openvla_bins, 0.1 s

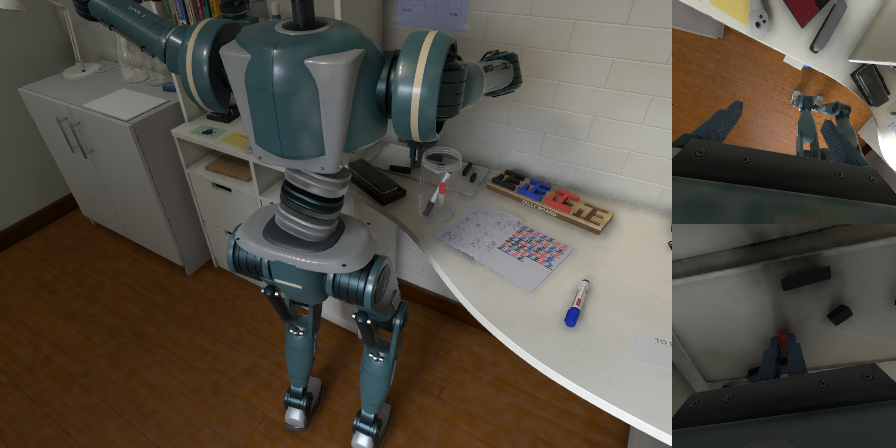R 251 -193 1381, 6 77 63, 87 27 -41, 10. L -247 -427 1185, 5 78 63, 92 20 -33, 110. Base. Camera 756, -5 -78 -63

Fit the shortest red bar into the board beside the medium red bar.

128 125 126 128 128 128 1 128 128 128 128 128 128 255 128 128 128
